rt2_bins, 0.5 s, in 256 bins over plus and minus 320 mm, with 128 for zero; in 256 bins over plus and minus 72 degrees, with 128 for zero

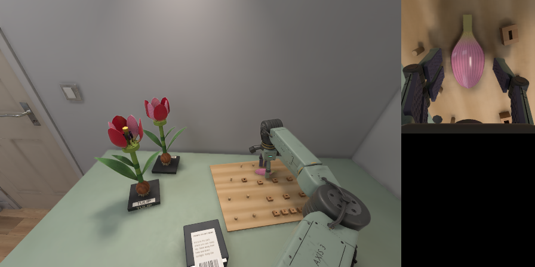R 866 -163 36, 2 -11 -99, -99 -10 -1, 67. Base. Head 14 31. Camera 243 22 592, 83 21 -52, 24 -97 0

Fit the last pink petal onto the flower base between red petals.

0 128 128 126 128 128 128 167 128 128 128 128 128
